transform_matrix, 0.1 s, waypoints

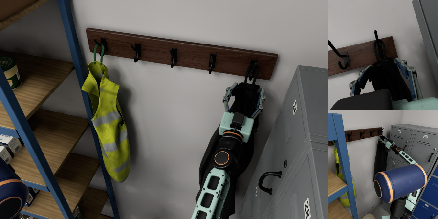R 746 129 1649, 76 58 29, 61 -79 0, 86. Camera 136 -359 2231, 36 64 -68, 87 -49 0
matrix: -0.229 0.610 0.759 0.746 -0.175 -0.793 0.584 0.129 0.957 0.001 0.288 1.649; gripper: 0.086

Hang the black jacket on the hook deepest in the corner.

matrix: -0.228 0.610 0.758 0.744 -0.176 -0.792 0.584 0.130 0.958 0.000 0.288 1.651; gripper: 0.077
